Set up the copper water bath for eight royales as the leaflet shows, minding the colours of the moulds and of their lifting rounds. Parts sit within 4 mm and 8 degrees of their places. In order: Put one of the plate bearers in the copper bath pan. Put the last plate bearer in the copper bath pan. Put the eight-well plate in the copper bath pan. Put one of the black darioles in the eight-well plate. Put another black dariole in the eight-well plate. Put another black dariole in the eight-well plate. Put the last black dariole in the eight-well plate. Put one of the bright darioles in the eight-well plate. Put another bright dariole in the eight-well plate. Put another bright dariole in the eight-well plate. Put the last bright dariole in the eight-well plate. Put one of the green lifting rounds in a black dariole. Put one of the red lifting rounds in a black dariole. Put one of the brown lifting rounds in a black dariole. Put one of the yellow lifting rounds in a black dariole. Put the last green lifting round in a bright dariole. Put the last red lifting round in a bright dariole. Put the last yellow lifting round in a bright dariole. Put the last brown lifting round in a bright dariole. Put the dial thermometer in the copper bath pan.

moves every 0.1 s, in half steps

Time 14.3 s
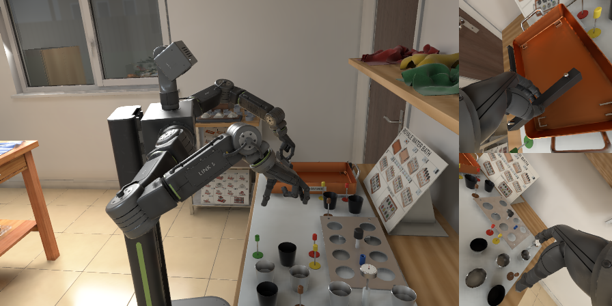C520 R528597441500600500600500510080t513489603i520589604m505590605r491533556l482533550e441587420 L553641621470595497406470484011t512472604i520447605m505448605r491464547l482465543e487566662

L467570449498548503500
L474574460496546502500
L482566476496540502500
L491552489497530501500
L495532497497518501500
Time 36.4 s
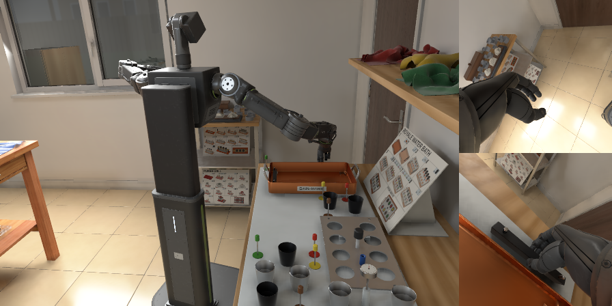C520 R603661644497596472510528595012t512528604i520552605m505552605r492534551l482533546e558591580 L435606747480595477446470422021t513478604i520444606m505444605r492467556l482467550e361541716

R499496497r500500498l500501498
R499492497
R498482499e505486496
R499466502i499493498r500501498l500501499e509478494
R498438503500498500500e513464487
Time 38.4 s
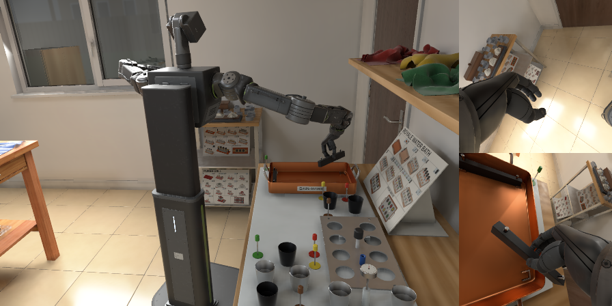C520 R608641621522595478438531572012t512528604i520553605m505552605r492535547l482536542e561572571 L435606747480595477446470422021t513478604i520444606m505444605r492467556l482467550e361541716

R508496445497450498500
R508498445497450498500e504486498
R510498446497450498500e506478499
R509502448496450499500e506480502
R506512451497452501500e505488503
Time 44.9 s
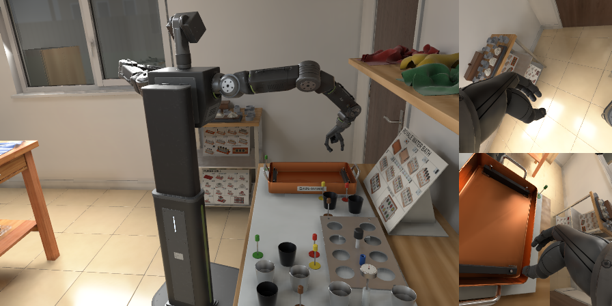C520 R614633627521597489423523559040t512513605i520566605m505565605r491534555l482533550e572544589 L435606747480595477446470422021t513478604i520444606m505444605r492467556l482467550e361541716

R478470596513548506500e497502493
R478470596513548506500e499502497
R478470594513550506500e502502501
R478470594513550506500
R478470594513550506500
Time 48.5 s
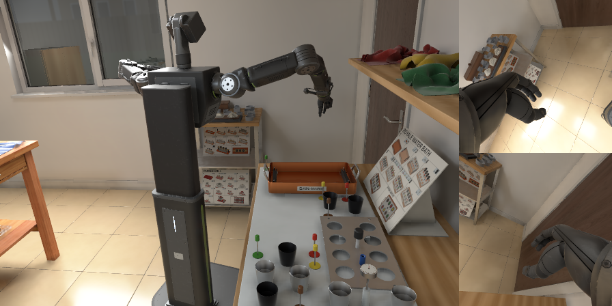C520 R610605680496599509547494588040t512513605i520566605m505565605r491534555l482533550e571529597 L435606747480595477446470422021t513478604i520444606m505444605r492467556l482467550e361541715

R494546469497500508500e510646427
R477550506497498505500e507660464 Le501500503
R464546543496494502500e506658499
R453532577498492499500e504652534
R447516597499492494500e502632562
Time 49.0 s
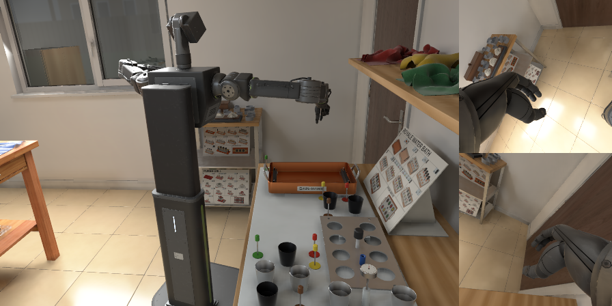C520 R606614684492599507544497590040t512513605i520566605m505565605r491534555l482533550e572558589 L435606747480595477446470422021t513478604i520444606m505444605r492467556l482467550e361540715

R448498602501492491500e498608574
R452486596502494489500e498580578
R461478580502496489500
R471480557501496491500
R483486532502498494500
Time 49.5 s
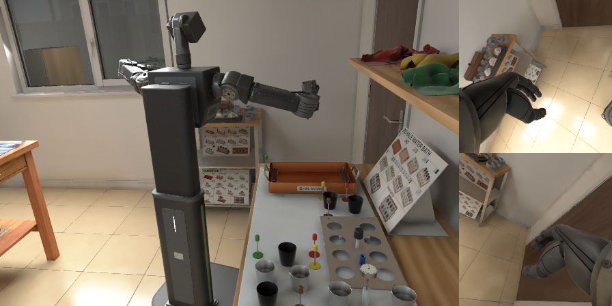C520 R598612701498600507541494591040t512513605i520566605m505565605r491534555l482533550e572574603 L435606747480595477446470422021t513478604i520444606m505444605r492467556l482467550e361540715

hold
hold
hold
hold
B498500495
B495499484
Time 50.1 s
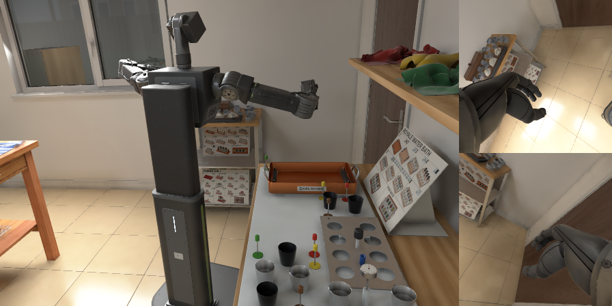C520 R598612701499600508541493591040t512513605i520566605m505565605r491534555l482533550e572575603 L436606747480595477445470422021t513478604i520444606m505444605r492467556l482467550e361540716

B491498469
B486497455
R500498493 B482497443
B479497434
B477497428
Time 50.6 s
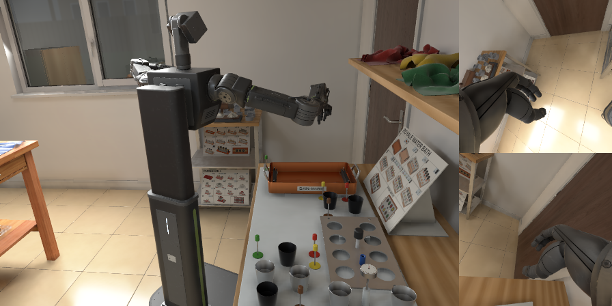C520 R608612666500600508556493583040t512513605i520566605m505565605r491534555l482533550e566575574 L457606739476595481433470432021t513478604i520444606m505444605r492467556l482467550e377540721

B477496425
B477496426
B478497431
B480497438
B484497448
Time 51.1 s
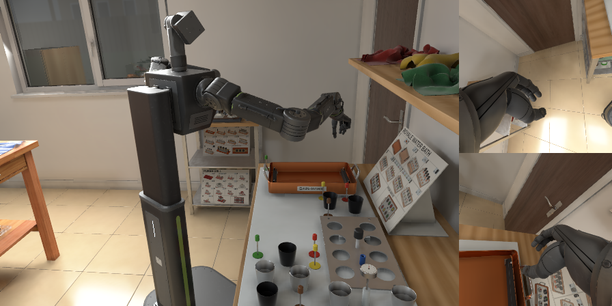C520 R612612610502600508575493566040t512513605i520566605m505565605r491534555l482533550e548575533 L484606720472595488418470452021t513478604i520444606m505444605r492467556l482467550e403540723

B488498461
B493499476
B497499489
B499497490
B499493479
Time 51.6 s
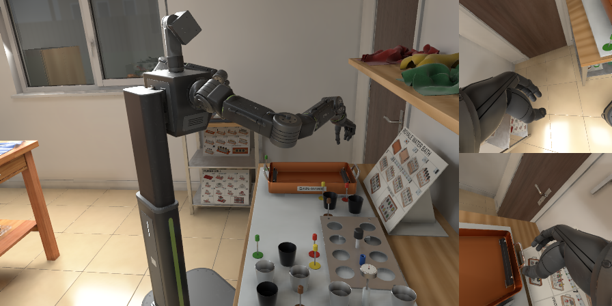C520 R611612592503600507581493559040t512513605i520566605m505565605r491534555l482533550e540576520 L493606713471595490414470459021t513478604i520444606m505444605r492467556l482467550e413540722

B498488463
B496484449
B495480439
B494477431
B494476427
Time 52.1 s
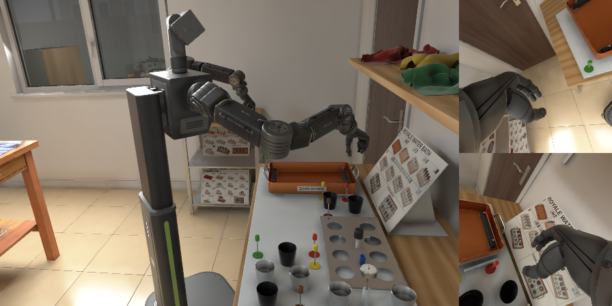C520 R611612550504600507590493542040t512513605i520566605m505565605r491534555l482533550e527575492 L518606690470595496408470477021t513478604i520444606m505444605r492467556l482467550e441540715

B494477425
B494477427
B495479433
B496481442
B496485453
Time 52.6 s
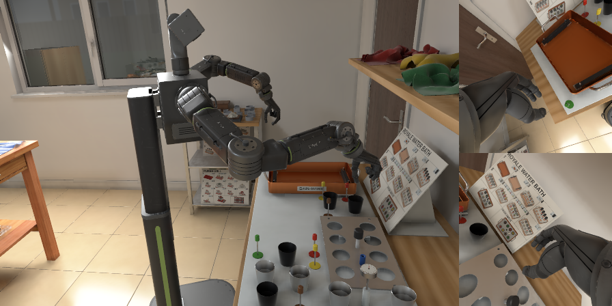C520 R598612495506600506598493518040t512513605i520566605m505565605r491534555l482533550e503575461 L543606655470595504405470500021t513478604i520444606m505444605r492467556l482467550e475540698

B497489466
B499494481
hold
hold
hold
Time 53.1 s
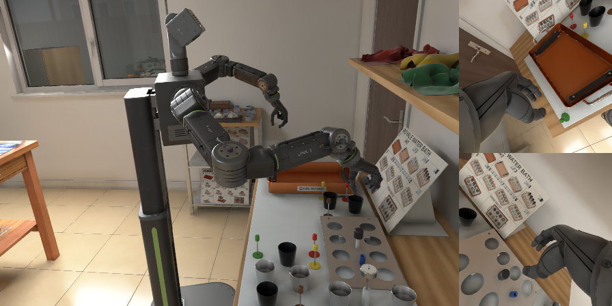C520 R593612482506600505599493512040t512513605i520566605m505565605r491534555l482533550e495575454 L549606645470595506405470507021t513478604i520444606m505444605r492467556l482467550e483540693

hold
hold
R497500498 L497498498
R497508501e503512502 L497508501e503508499
R498522503e503526502 L498524503e503524499
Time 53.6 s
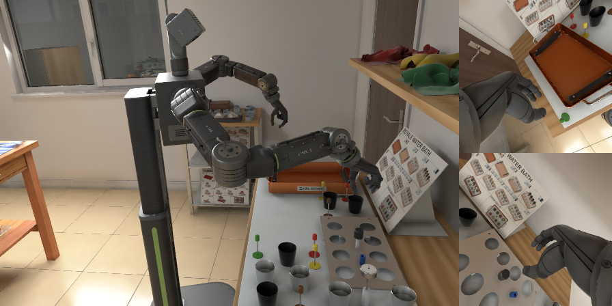C520 R593612482506600505599493512040t512513605i520566605m505565605r491534555l482533550e495576454 L549606645470595506405470507021t513478604i520444606m505444605r492467556l482467550e483540693

R498540503e503542502 L498542503e503542499
R499556502e502554504 L499558502e504554498
R497560501e502558504 L498562499e504556498
R497558501e501558503 L498558499e504554498
R497554501e502556501 L497554501e503554499
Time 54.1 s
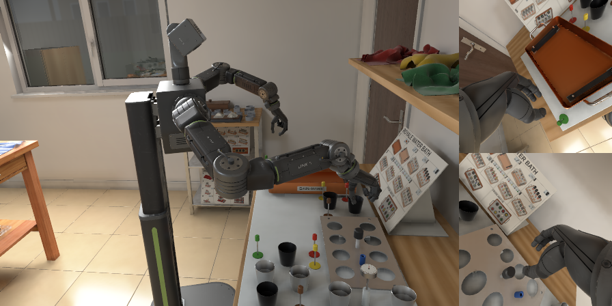C520 R593622482506600505599493512040t512513605i520566605m505565605r491534555l482533550e495585455 L549617645470595506405470507021t513478604i520444606m505444605r492467556l482467550e484550693

R497552501e503556502 L497552501e501554498
R497554501e503558502 L497554501e503556499
R497552501e502558501 L497554501e503556499
R497550501e502558501 L497552501e501556498
R497540501e504554501 L497542501e500552500
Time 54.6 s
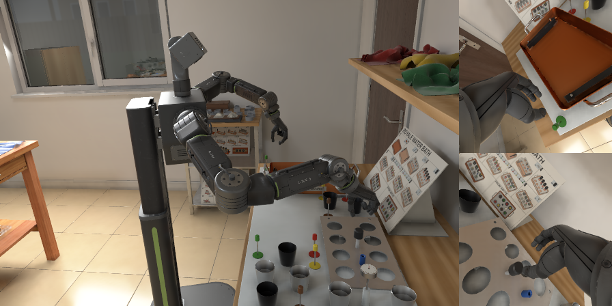C520 R593634482506600505599493512040t512513605i520566605m505565605r491534555l482533550e495596454 L549628645470595506405470507021t513478604i520444606m505444605r492467556l482467550e484561693

R497524501
R497510501
hold
hold
R496508499 L505498511498508496500t500503500i500497500m500497500
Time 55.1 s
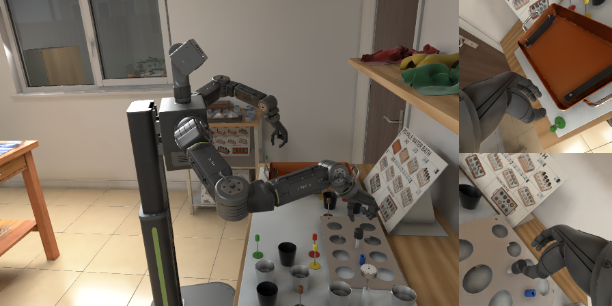C520 R593637482506600505599493512040t512513605i520566605m505565605r491534555l482533550e495600454 L549631645470595506405470507021t513478604i520444606m505443605r492467556l482467550e483565693

R493520500 L514494519497516491500t500508500i500492500m500492500
R489538498 L525490531493526486500t500513500i500487500m500487500
R487556498 L532486541490534479500t500516500i500484500m500484500
R488566499 L537484549490540476500t500515500i500485500m500485500
R491570499 L540482551488542475500
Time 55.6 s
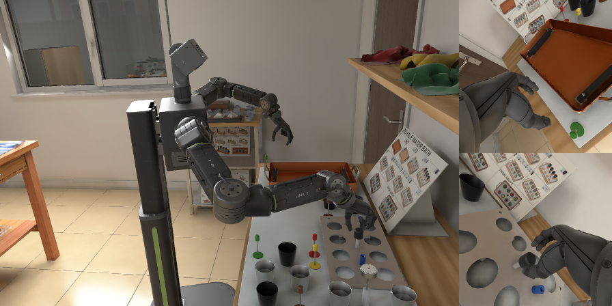C520 R591646482506600505599493512040t512513605i520566605m505565605r491534555l482533550e494602454 L555629652482598505406481528060t513497604i520424606m505424605r492467556l482467550e479568695

R496560499 L540482551488544475500
R497546501t500504500i500497500m500497500 L540482551488542475500
R497528501t500506500i500495500m500495500 L535486545490538476500
R497514501 L527488538492530480500
Rt500506499i500496500m500495500 L516492526
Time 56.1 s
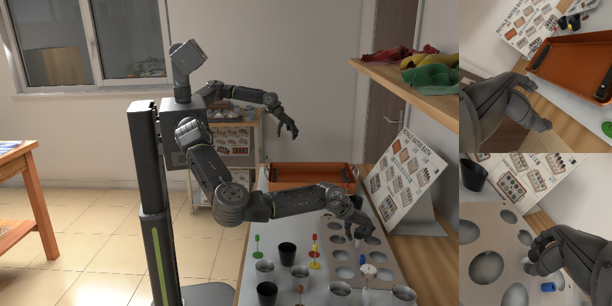C520 R591654482506600505599493512030t512518605i520561605m505561605r491534555l482533550e493605455 L563626661498600501415498552066t513500604i520421606m505421605r492467556l482467550e475571697

Rt500505499i500496500m500495500 L508494513498510492500
Rt500505500i500496500m500495500
Ri500496500m500501500
Rt500503500i500496500m500501500 L497498501500500500500
Rt500504500i500495500
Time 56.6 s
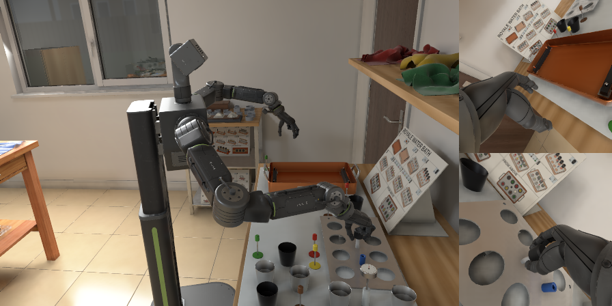C520 R591654482506600505599493512021t512523605i520556606m505559606r491534555l482533550e493606455 L564626662500600500416500555066t513500604i520421606m505421605r492467556l482467550e475572697

Rt500505500i500501500
Rt500503499i500498499m500498499
Rt501507498i499495499m500495499r500500499l500500499
Rt501511496i499492498m500493498r500500497l501500498
Rt501509497i499494498m500495498
Rt501509497i499494498m500495498l501500498
R497492501m500496499r500500498l500500498
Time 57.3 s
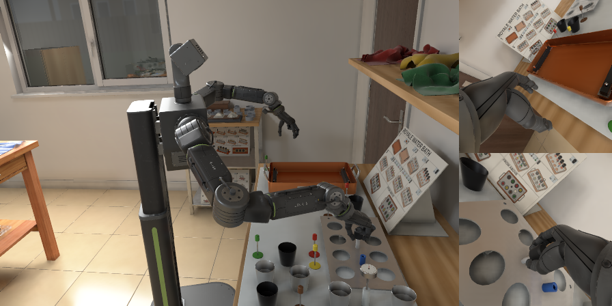C520 R591654482506600505599493512016t513526604i520554605m505556605r492534552l483533548e493606455 L564626662500600500416500555066t513500604i520421606m505421605r492467556l482467550e475572697

R497488501r500500498l500500498
R497476501r500500498l500500498
R497462501
R497442501498494499500t501512497i499494499m500495498r500500498l500501498
R498420503498486499500t501513496i499493498m500494498r500501498
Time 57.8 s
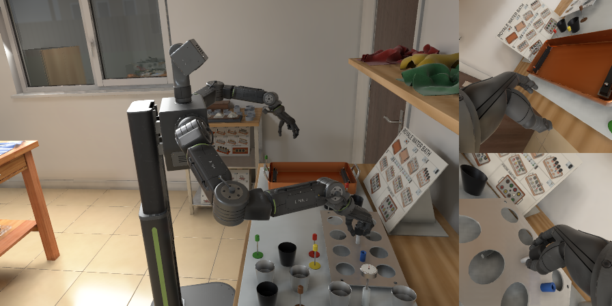C520 R591649482506600505599493513016t513526604i520554605m505556605r492534549l482534545e493604455 L564626661500600500416500555066t513500604i520421606m505421605r492467556l482467550e475572697

R495396518498474499500t501514496l500501498
R494384542498464499500i499492498r500501499 L497500501
R490398575498458499500i499493498r500501499l500501499
R487424609500454500500t501512496
R487454634500454500500
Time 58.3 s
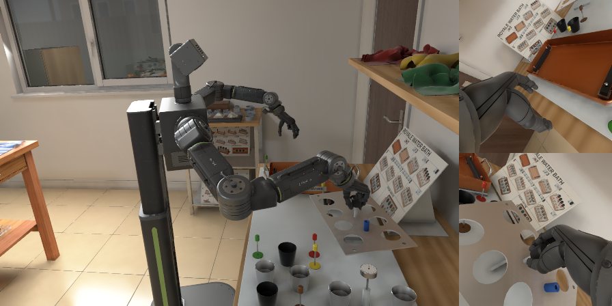C520 R590631494505600505592493538013t512528604i520553605m505555605r492535548l482535543e497600455 L564626661500600500416500555066t513500604i520421606m505421605r492467556l482467550e475572697

R486472645500454500500
R486484650498454499500t501512496i499492498m500494498r500501499
R485488651498454499500
R483490650498452499500
R483490650498454499500i499495499e567524569
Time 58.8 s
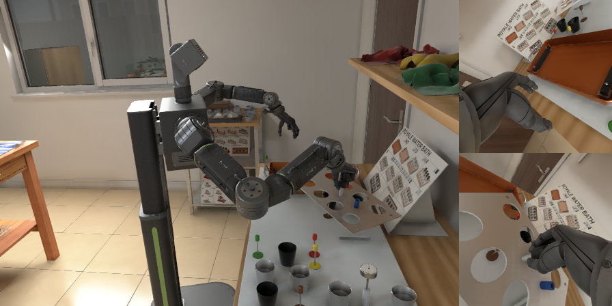C520 R588629524503600505576494565011t512529603i520551605m505554605r492536547l482535543e508607465 L564626662500600500416500555066t513500604i520421606m505421605r492467556l482467550e475572697

R483490650498454499500e568506568
R485490651498454499500e569500573
R485490651500454500500e569490576
R485492651500454500500e570488586
R483490650501454498500e567486591
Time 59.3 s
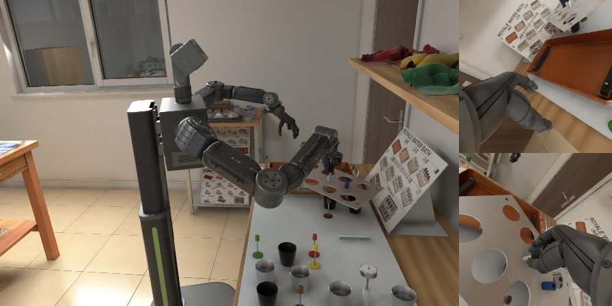C520 R585628555501600505551495586011t512529603i519551605m505554605r492536547l482535543e522607480 L564626662500600500416500555066t513500604i520421606m505421605r492467556l482467550e475572697

R483490650501454498500e564476594
R484490649499454497500e559476602
R484492649498454499500e554478616
R484492649498454499500e547478626
R484492649500454500500e541468632
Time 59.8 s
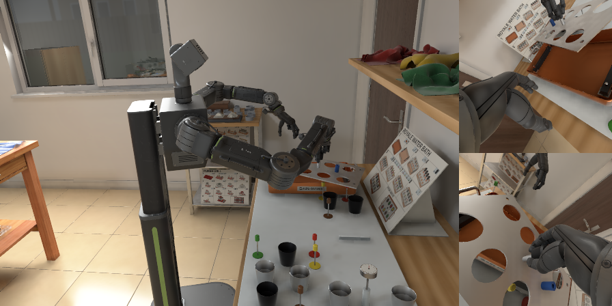C520 R583628585500600504521497598011t512529603i519551605m505554605r492536547l482535543e534603501 L564626662500600500416500555066t513500604i520421606m505421605r492467556l482467550e475572697

R484496649501454498500e534462639
R484508641501454498500e524456639
R487534612501458498500e509474622
R491558574499464497500e497496597
R496562538501476498500e491512564
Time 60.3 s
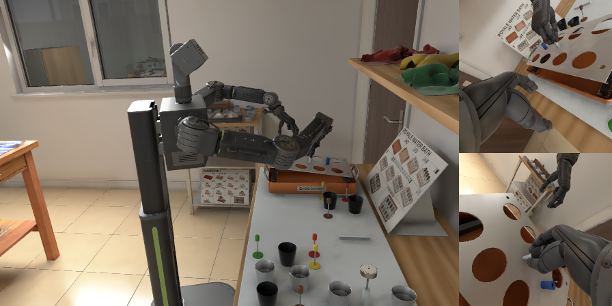C520 R581634609499600503491497600011t512529603i519551605m505554605r492536547l482535543e538597526 L564626662500600500416500555066t513500604i520421606m505421605r492467556l482467550e474572697

R498552513
R499530502
hold
hold
hold
hold
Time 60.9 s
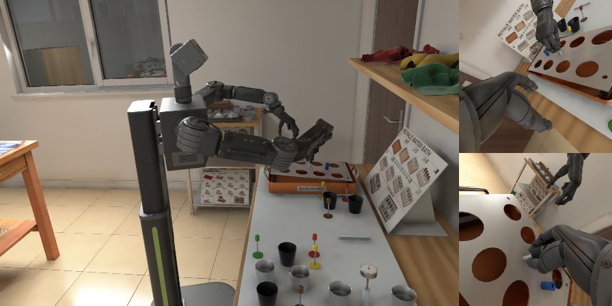C520 R581640610499600503488497599011t512529603i519551605m505554605r492536547l482535543e537599530 L564626662500600500416500555066t513500604i520421606m505421605r492467556l482467550e474572697

hold
hold
hold
R495494497
R496494492t501510497m499494497 L496496495
L494496494
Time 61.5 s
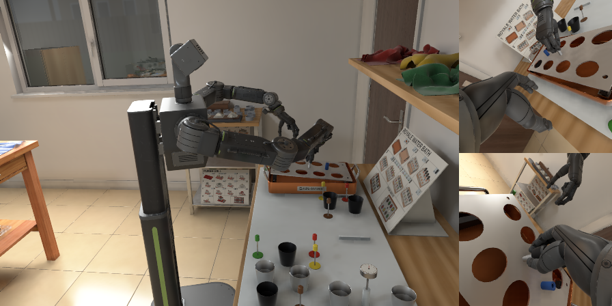C520 R581640610499600503488497599011t512529603i519551605m505554605r492536547l482535543e537600530 L564626662500600500416500555066t513500604i520421606m505421605r492467556l482467550e474572697

hold
hold
Rt501512497i500494498m500494498
hold
hold
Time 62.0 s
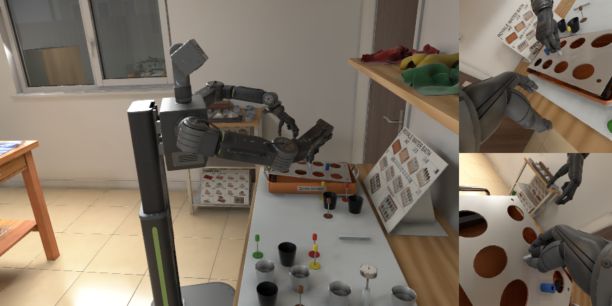C520 R581640609499600503488497599009t513530604i520550605m504554605r492536547l482535543e537600529 L564626661500600500416500555066t513500604i520421606m505421605r492467556l482467550e474572697

R495498497499498497500t500512496m501492497 L498498496
R493504496497496493500
R494510494497494491500
R494514494495494489500
R494514494495494489500
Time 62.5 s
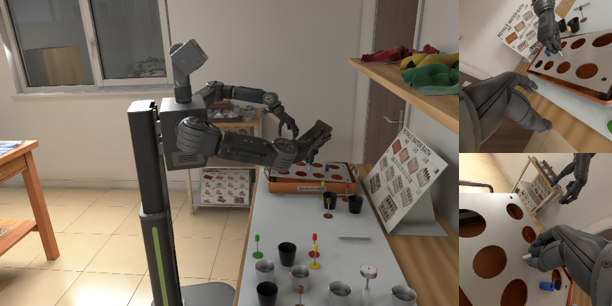C520 R580642609503600501485499599009t513530604i521549604m506554605r492536547l482535543e537600529 L564626661500600500416500555066t513500604i520421606m505421605r492467556l482467550e474572697

R493512496497494491500
hold
R495500497499498497500
hold
hold
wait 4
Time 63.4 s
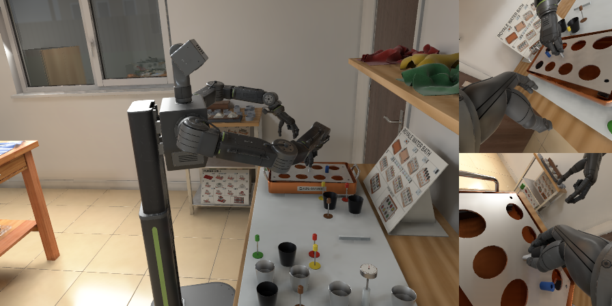C520 R580644609507600499483502598009t513530604i521549604m506554605r492536547l482535543e537601528 L564626661500600500416500555066t513500604i520421606m505421605r492467556l482467550e474572697

R499494497498502499500
hold
R499496497
R498498499500502500500
R497500498
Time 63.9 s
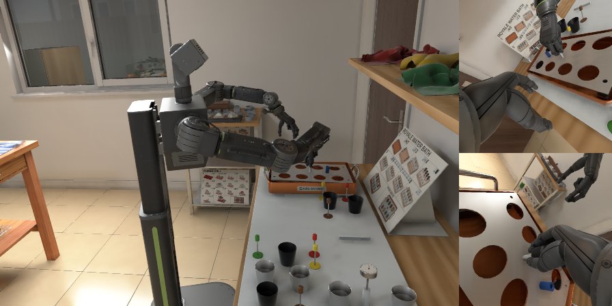C520 R581644609507600498484503599009t513530604i521549604m506554605r492536547l482535543e537601529 L564626661500600500416500555066t513500604i520421606m505421605r492467556l482467550e474572697

R497500498
R497502498
R497502498
R497504498
R497504498
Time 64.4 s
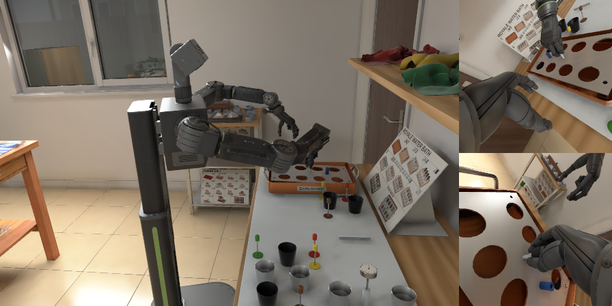C520 R581646609507600498484503599009t513530604i521549604m506554605r492536547l482535543e537602529 L564626661500600500416500555066t513500604i520421606m505421605r492467556l482467550e474572697

R498504496
R497504498
R495504497499500497500
R494504498501500496500
R495504497499500494500
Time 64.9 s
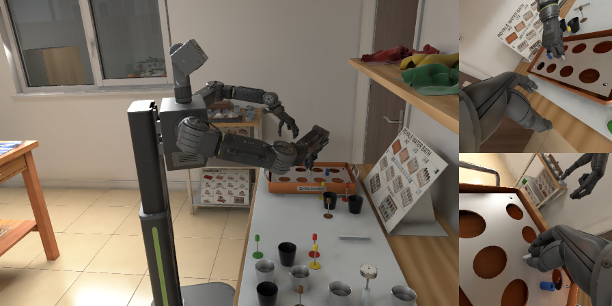C520 R580648609508600498484503599009t513530604i521549604m506554605r492536547l482535543e536603529 L564626661500600500416500555066t513500604i520421606m505421605r492467556l482467550e474572697

R495504497501500496500
R495504497501500496500
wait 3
R497494498
hold
hold
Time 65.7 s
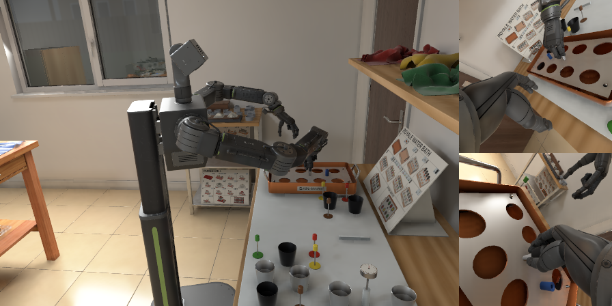C520 R580649609511599498484503599009t513530604i521549604m506554605r492536547l482535543e536603528 L564626661500600500416500555066t513500604i520421606m505421605r492467556l482467550e474572697

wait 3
R497498498500500500500t500507497i499498499m499495498
R497496498t500501500i500499500m500499500
R498496499t500499500i500501500m500501500
Rt500499500i500502500m501502500
R497496501t500499500i500502500m500502500
R496496502t500498500i500503500m500502500
Rt500491500i500508500m500507500r500499502l500499502
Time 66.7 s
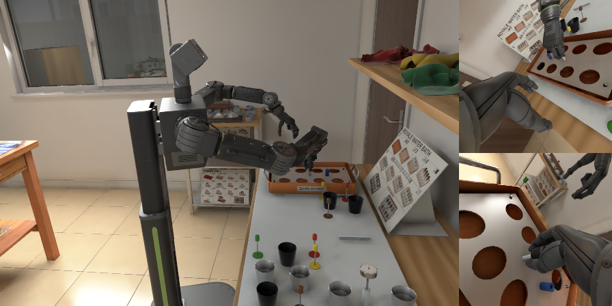C520 R580649609510599498484504599016t513526605i521552605m506557605r492536547l482535543e536603529 L564626661500600500416500555066t513500604i520421606m505421605r492467556l482467550e475572697

R496496502t500484499i500514500m500512499r500499503l501498503
R497486501t500483500i499514501m500512500r500497504l501498503
R498468499t500498500i499501501m500499500r500499505l500499504 L498498496
R498436496500502500500t500499500i499502500m499500500l500500503 L500500486
R496408488500504500500t500496500i500506500m500505500r500500503l500500503 L505502472
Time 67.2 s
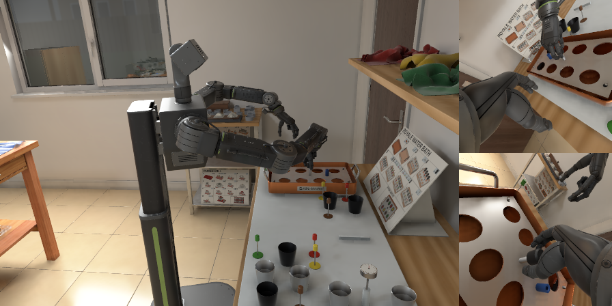C520 R580645610510599498484504599038t513514604i520563606m506566605r492534553l482533548e537601529 L564626661500600500416500555066t513500604i520421606m505421605r492467556l482467550e475572697

R487404455501510503500t499488500i500514500m500513500 L511506445
R477416419501516503500t500488500i500512500m500511500r500500502 L516510419500498500500
R465450384502522504500t500492500m500506500e496494370 L522514392
R458480365502524504500 L525516374500496500500
R452502357502524504500 L528518366e583484452
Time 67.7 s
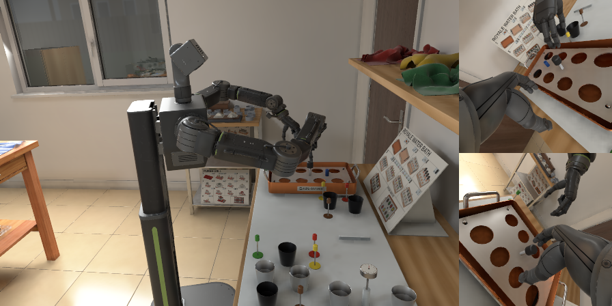C520 R576630595510600498495502600065t513500605i520578606m505579605r492534555l482533550e537598509 L567628645500600500416500554066t513500604i520421606m505421605r492467556l482467550e484571693

R449512354501524506500 L527518364
R449514354501524506500 L529518365499496497500
R449514354501524506500 L527518364
R449514354501522506500 L527520364
R449514354501522506500 L527520364500498500500e583502416
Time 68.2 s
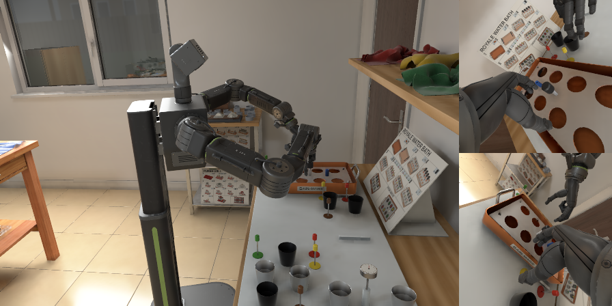C520 R566633566507600498512501599066t513500605i520578605m505579605r492534555l482533550e525600480 L574632618500600500415500552066t513500604i520421606m505421605r492467556l482467550e501569681

R450516355501524506500 L529518365500496500500e582506408
R450516355499524504500 L528518366e576506402
R449516357499524504500 L528520366499496497500e569512397
R449514357499524504500 L528520366
R449514357501524503500 L528518366499496497500
